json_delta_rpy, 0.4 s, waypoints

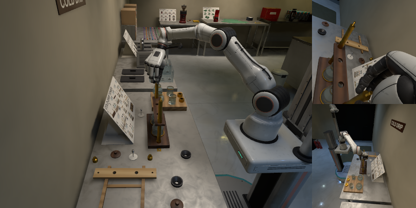R 525 -446 306, 0 0 -100, 53 85 0, 13, tips 22 50 175, 33 83 177, 8 85 177, -14 57 90, -30 57 81. Base. Camera 618 702 840, -7 -85 -53, -100 6 3

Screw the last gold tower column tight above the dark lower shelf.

{"arm": {"position": {"x": -1.3, "y": 2.5, "z": 0.7}, "rotation": {"roll": -0.5, "pitch": -0.2, "yaw": -36.8}, "grip": 0.00, "thumb": {"thumb_x": 2.8, "thumb_y": 26.3, "thumb_z": -10.1}, "index": {"index_x": -1.8, "index_y": -12.4, "index_z": -4.2}, "middle": {"middle_x": -0.7, "middle_y": -13.2, "middle_z": -6.2}, "ring": {"ring_x": 0.1, "ring_y": 1.0, "ring_z": -6.4}, "little": {"little_x": 0.3, "little_y": 1.5, "little_z": -5.1}}}
